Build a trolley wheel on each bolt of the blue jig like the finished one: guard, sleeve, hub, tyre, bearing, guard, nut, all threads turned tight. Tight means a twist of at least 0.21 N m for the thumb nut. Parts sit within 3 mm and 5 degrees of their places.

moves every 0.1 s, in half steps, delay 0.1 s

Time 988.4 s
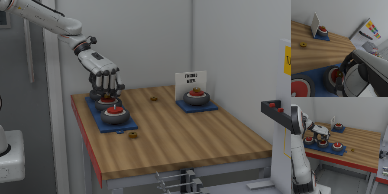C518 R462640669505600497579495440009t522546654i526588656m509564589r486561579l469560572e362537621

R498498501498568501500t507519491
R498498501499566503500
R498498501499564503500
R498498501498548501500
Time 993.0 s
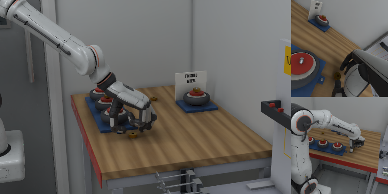C518 R487652607500600500599500512022t524536655i524598656m509561605r486557594l469555585e368537617

R500508500499500498500
R500502500
hold
hold
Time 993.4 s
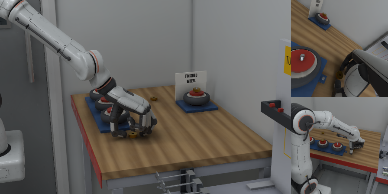C518 R487655607500600500599500512022t524536655i524598656m509561605r486557594l469555585e369537616

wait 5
Rt501505500i501495500
hold
Ri500495500
Rt500502500i500495500
hold
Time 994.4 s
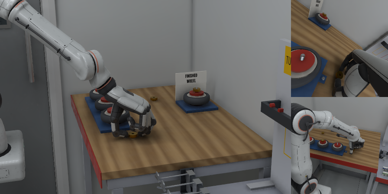C518 R487655607500600500599500512016t524540655i525593656m509561605r486557594l469555585e369537616

Rt500502500i501495500
Rt500503500i501495500
Rt500503500i499500500
Rt500501499i500499499l501500499
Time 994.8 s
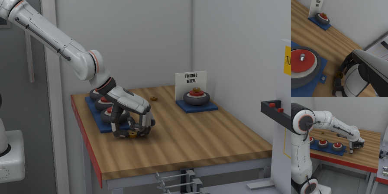C518 R487655607500600500599500512012t524542655i525588657m509561605r486557594l469555585e369537616

Rt500503498i500496498m500500497r500501497l501501497
Rt500505497i501493497m500499495r500500496l501501496
Rr500500496
R499490503500498500500t501507498i501493498m500500495r500500496l501501496
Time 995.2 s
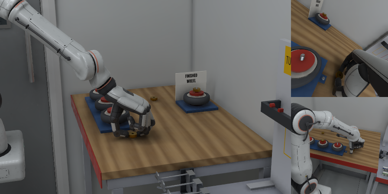C518 R487655607500600500599500512010t524543654i525588656m509561602r486557591l470556582e369537617

R498472505500494500500m500500495r500500496
R493454514500486500500r500500496l501501497
R484442528500476500500i501493497m500500496r500501496l500501497
R477442544500470500500m500500496r499501496l500500497
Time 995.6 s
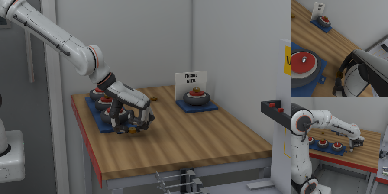C518 R487650609500600500598500517010t524543654i525587657m509561596r486557586l470557578e366537617

R475450554501468502500m500500496r499501496l500501497
R472460557503466501500m500501497r499501497l500501497
R472468557503464501500
R472474557503466501500m500502498r500502498l500501498
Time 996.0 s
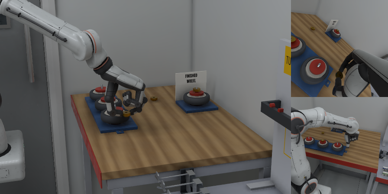C518 R482639619501600499592500540010t524543655i525587657m509561592r486558582l470558574e359537619

R473478555503468501500
R478482546503474501500
R485488532502482504500m500501499r499502499
R490494517502490504500
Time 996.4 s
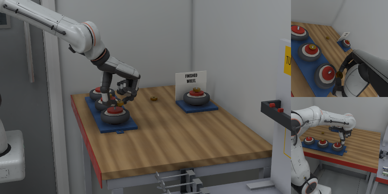C518 R476634631501600499580499560011t524543655i525587657m509563590r486560580l469559572e355537619

R496498506503496501500
hold
hold
hold
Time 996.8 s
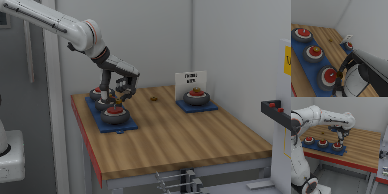C518 R475634633500600500577500564011t524543655i525587657m509564589r485561579l469560572e355537619

R488500514502500499500
R480504524503500497500
R482506520
R489508511
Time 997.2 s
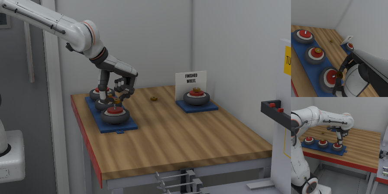C518 R473634636501600501577498564011t524543655i525587657m509564589r485561579l469560572e353537619

R497508503502500499500
R498508501
R499514498
R499518498
